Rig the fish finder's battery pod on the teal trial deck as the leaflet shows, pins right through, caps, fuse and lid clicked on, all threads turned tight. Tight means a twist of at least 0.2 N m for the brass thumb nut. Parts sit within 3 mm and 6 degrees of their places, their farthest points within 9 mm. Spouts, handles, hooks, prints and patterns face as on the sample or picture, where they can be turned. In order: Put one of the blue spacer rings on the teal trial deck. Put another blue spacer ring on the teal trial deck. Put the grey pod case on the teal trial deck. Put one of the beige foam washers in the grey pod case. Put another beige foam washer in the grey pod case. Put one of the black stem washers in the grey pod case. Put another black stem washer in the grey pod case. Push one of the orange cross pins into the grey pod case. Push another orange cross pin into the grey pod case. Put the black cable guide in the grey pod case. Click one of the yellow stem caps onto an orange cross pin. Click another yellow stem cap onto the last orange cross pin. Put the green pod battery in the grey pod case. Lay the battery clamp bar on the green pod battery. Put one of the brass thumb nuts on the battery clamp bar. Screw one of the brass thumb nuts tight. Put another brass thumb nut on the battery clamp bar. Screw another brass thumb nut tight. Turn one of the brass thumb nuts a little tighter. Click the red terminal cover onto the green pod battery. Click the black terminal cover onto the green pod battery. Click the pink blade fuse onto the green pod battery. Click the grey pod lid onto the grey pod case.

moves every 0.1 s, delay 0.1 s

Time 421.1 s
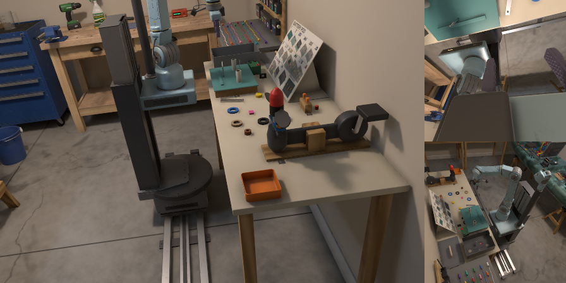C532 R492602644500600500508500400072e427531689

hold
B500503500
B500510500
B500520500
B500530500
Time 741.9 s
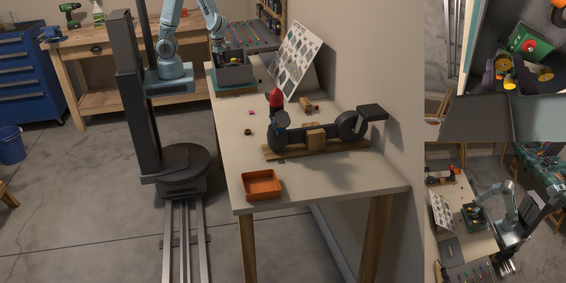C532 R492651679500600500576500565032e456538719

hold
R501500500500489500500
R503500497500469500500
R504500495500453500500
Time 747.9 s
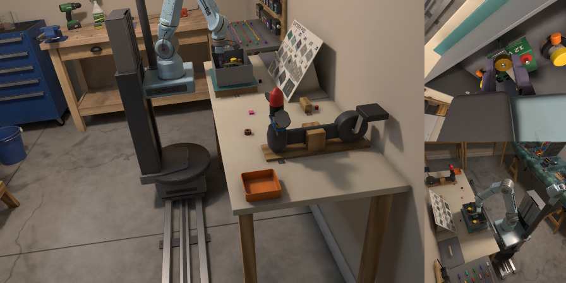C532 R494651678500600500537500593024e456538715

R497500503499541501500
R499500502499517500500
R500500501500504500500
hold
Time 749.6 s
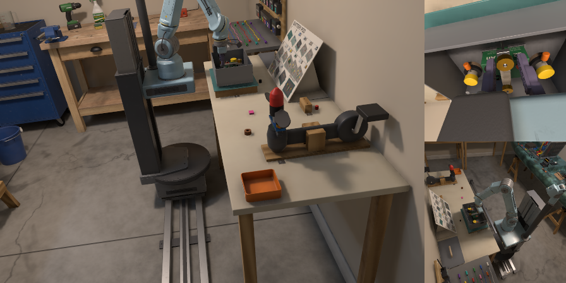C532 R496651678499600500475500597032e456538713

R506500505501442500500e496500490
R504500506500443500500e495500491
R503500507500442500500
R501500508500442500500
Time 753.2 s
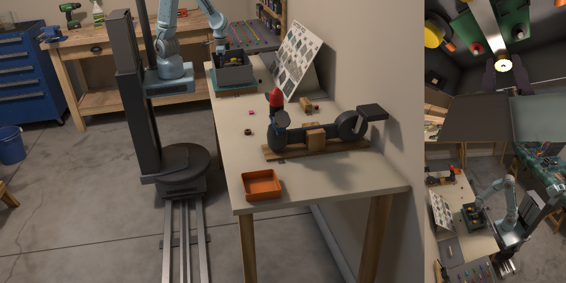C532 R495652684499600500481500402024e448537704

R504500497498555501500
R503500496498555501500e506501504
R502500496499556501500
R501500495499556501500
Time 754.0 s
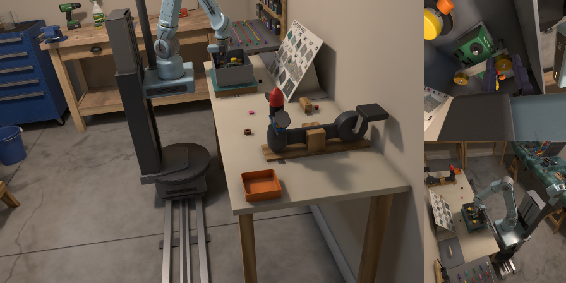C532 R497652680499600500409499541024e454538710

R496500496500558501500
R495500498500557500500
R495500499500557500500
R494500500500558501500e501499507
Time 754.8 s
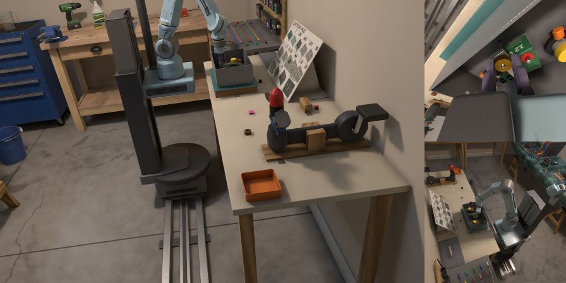C532 R493652679499600500556500583024e457538717

R499500501499518500500
hold
R500500500
R500500500500500500510
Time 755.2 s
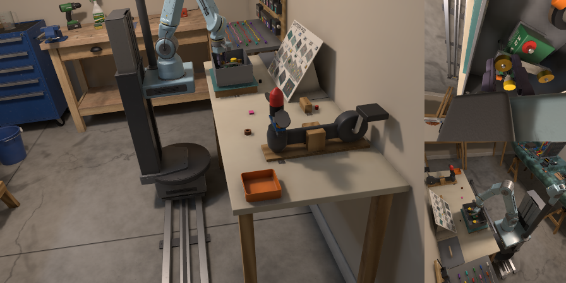C532 R492652679500600500576500565024e457538719

R500500500500500501509
hold
R500500500499499500500
hold
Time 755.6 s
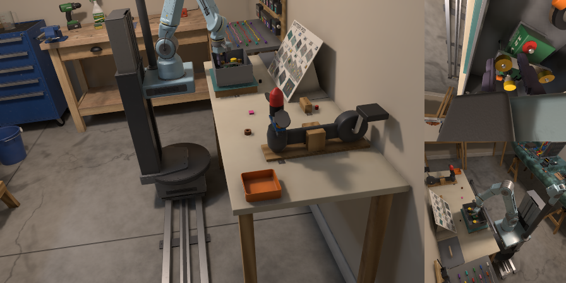C532 R492652679499600500576501565033e457538719

R501500499500486500500
R503500496501465500500
R505500495501450500500
R506500496500445500500
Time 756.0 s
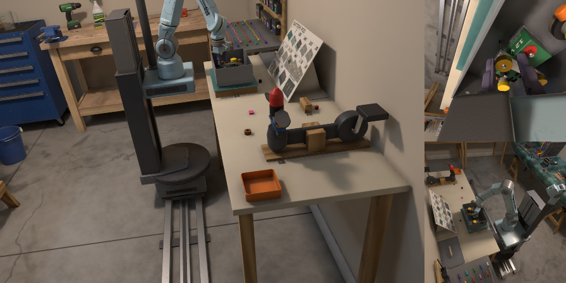C532 R493652679499600500557501582033e457538717

R506500498500444500500
R507500500501444500500
R508500502501443500500e496500488
R507500504501442500500
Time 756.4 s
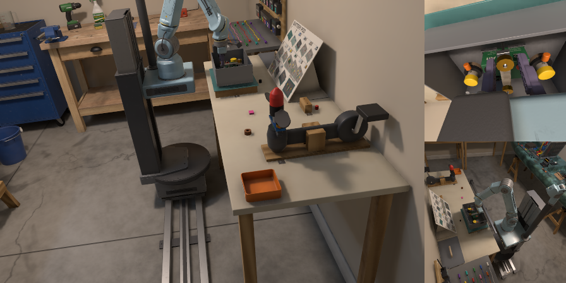C532 R495652678499600500476500597033e456538713

R505500505501443500500
R504500506500442500500
R503500507500442500500
R501500508501442500500
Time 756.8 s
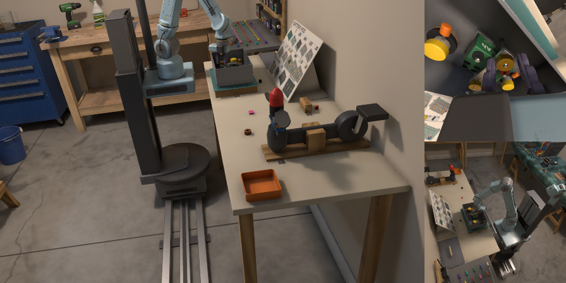C532 R498652680499600500410499543033e454538709

R500500508501442500500
R498500507500443500500
R496500507500443500500
R495500506500443500500
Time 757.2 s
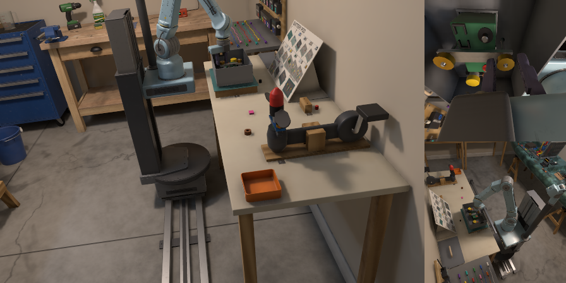C532 R498652683498600500410499457033e452538707

R494500504500445500500e491499492
R494500503501447500500
R493500501501447500500
R493500500500447500500
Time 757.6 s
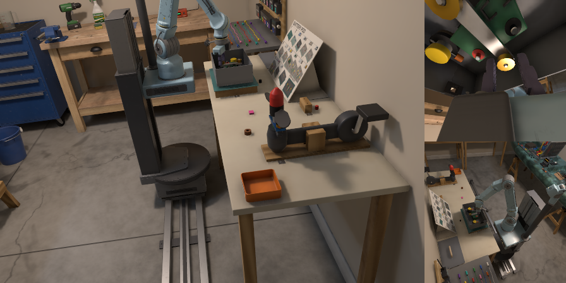C532 R496652685499600500472499404033e448537704

R493500499500448500500
R494500498500448500500
R494500496501448500500
R495500495501447500500
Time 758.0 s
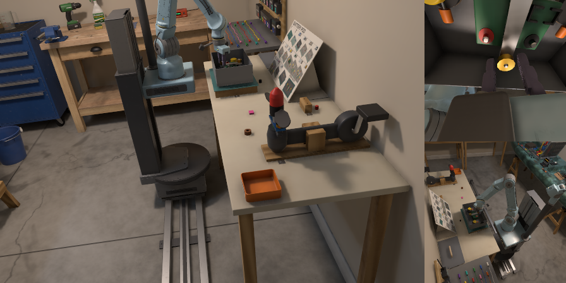C532 R493652685499600499550500413033e445537702

R496500494500447500500
R498500494500448500500e492503486
R500500494501448500500
R501500494501454500500
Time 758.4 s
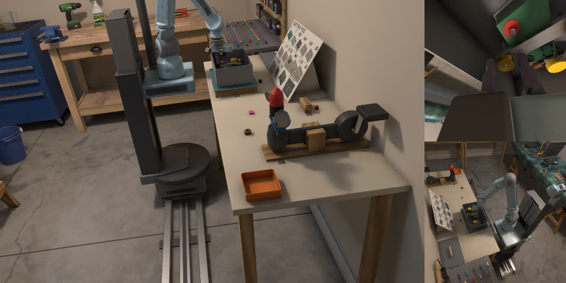C532 R491652683499600499597500477033e441538697

R501500497500474500500
hold
hold
R501500502500523500467
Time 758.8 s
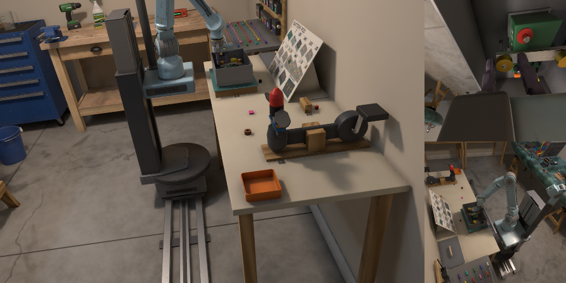C532 R491652681500600500598500520033e440538693

R502500504500545500500
R503499505500552500500
R503499505499553500500
R504499505499554500500
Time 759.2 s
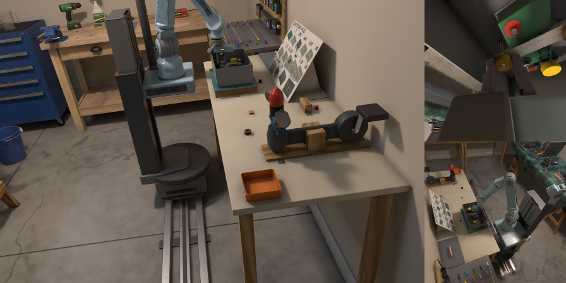C532 R492652682499600500595501467025e442538697

R505499504499554500500
R505499503499553500500
R506499502499553500500
R506499501499553500500
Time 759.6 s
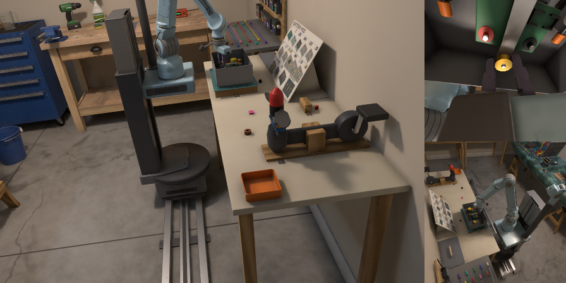C532 R493652684499600500541501409024e445537702

R506499499499552500500
R506499498499552500500
R506500497498553500500
R505500496498554501500
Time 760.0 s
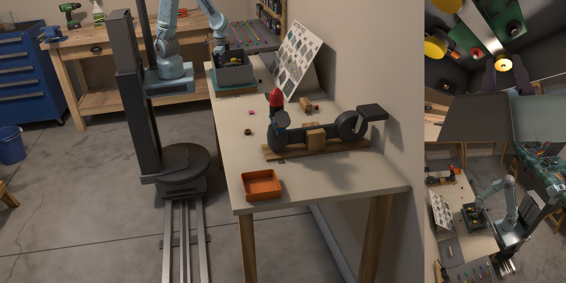C532 R496652684499600501454500411024e450537706

R504500495499556501500e506501503
R503500494499556501500
R502500493499557501500
R501499493499557501500
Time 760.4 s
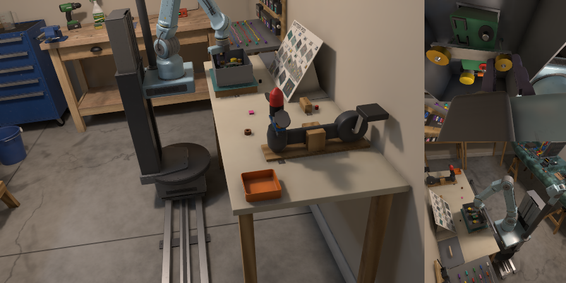C532 R498652683499600501406499466024e452538707

R499499493499558501500
R498499494499557501500
R496499494499558501500
R495499495499558501500
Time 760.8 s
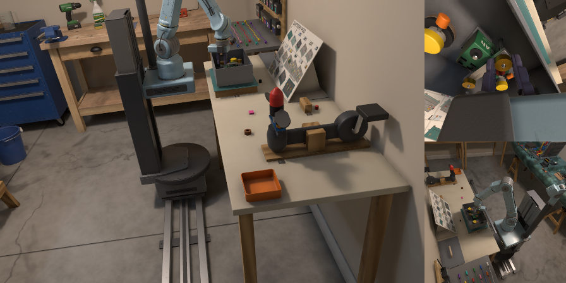C532 R497652680500600500420499560024e455538711

R494499496500557501500
R494500498500558501500
R494500499500557501500
R494500500500556501500e501499507
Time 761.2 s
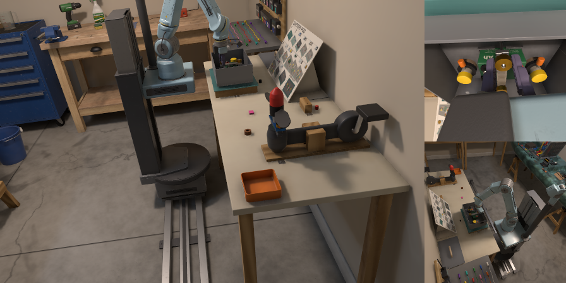C532 R495652678499600500495500600024e456538715

R494500502500556500500
R495500503499555500500
R496500503499540500500
R498500501500518500500
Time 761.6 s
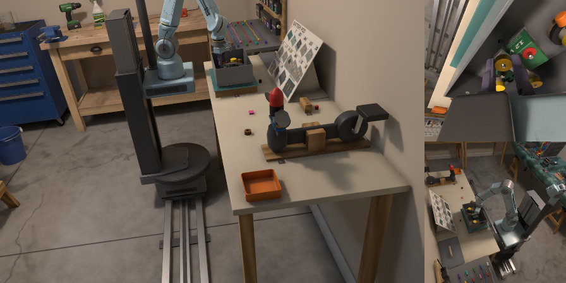C532 R493652679499600500564500577024e457538717

hold
R500500500
R500500500500500501510
R500500500500500501508
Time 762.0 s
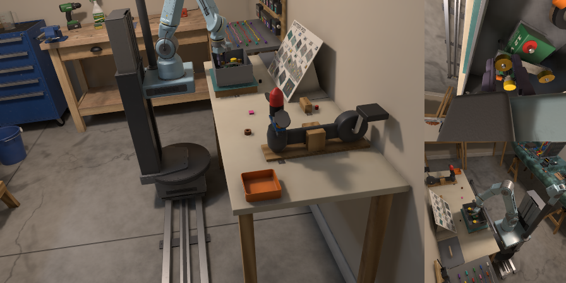C532 R492652679500600500576500565024e457538718

hold
hold
R500500500500499500500
R501500499500485499500
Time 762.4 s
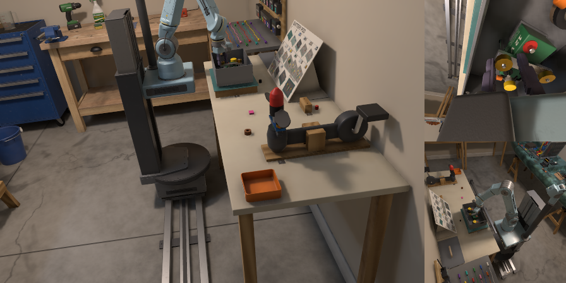C532 R492652679499600500576501565032e457538719

R503500496500464499500
R504499495500450500500
R506500496500445501500
R507500499501445500500
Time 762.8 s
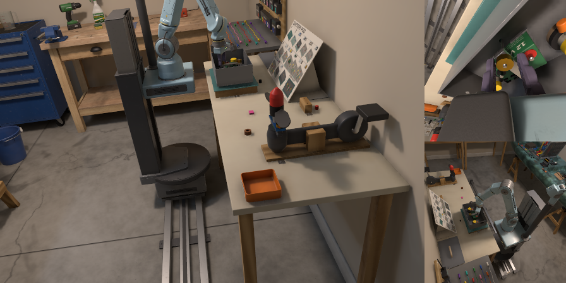C532 R493652678499600500538501592032e456538716

R508500501501444500500
R507500502500444500500
R506500503500444500500e496500489
R505500504501444500500
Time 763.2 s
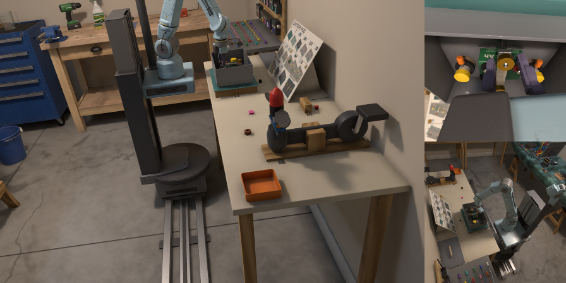C532 R497652678499600500455500589032e456538712

R504500505501444500500
R503500507500444500500
R502500508500444500500
R500500508501445500500
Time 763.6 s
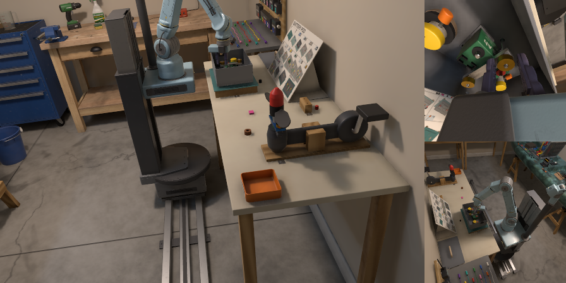C532 R498652680499600500403499524032e454538708

R498500507501445501500
R496500506500444500500
R496500506500445500500
R495500505500445500500
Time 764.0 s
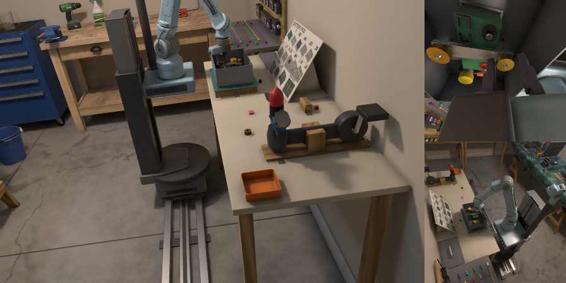C532 R498652683498600500418499443032e451538706

R494500504501446500500e490499492
R493500502501446500500
R493500500500447500500
R493500499500448500500
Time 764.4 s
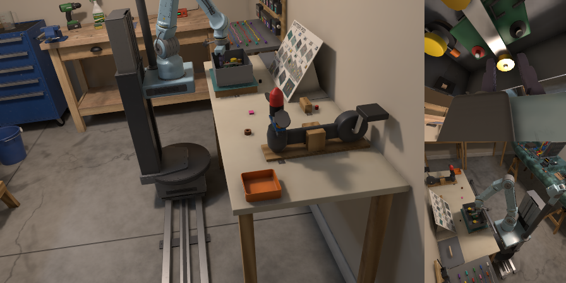C532 R495652685499600500487500401032e448537703

R494500497501449500500
R496500496501453500500
R498500497500473500500
R499500499500491500500
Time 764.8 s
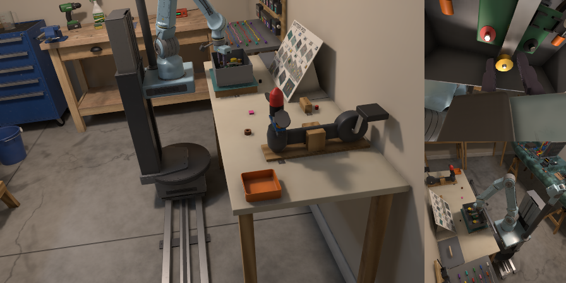C532 R493652684499600500560501420032e445537701

hold
hold
R502500501500523500467
R505500501499545500500
